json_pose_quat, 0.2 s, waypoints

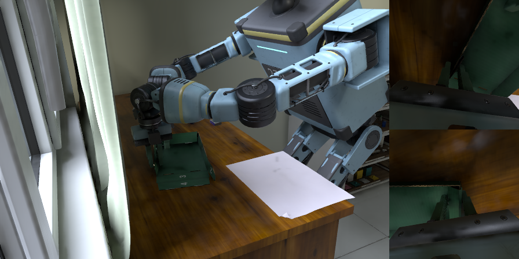R 544 -93 13, 2 1 -100, -5 -100 -1, 32. L 618 54 28, -1 0 -100, -100 4 1, 18. Base. Camera 807 927 492, -32 -87 -38, -93 37 -6
{"right": {"position": [0.544, -0.093, 0.013], "rotation": [0.006, -1.000, 0.024, -0.008], "gripper": 0.032}, "left": {"position": [0.618, 0.054, 0.028], "rotation": [0.005, 0.693, -0.721, -0.004], "gripper": 0.018}, "base": [0.000, 0.000, 0.000]}

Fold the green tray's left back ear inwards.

{"right": {"position": [0.540, -0.093, -0.001], "rotation": [-0.005, -1.000, 0.015, 0.000], "gripper": 0.030}, "left": {"position": [0.616, 0.076, 0.068], "rotation": [0.002, 0.748, -0.664, 0.001], "gripper": 0.014}}
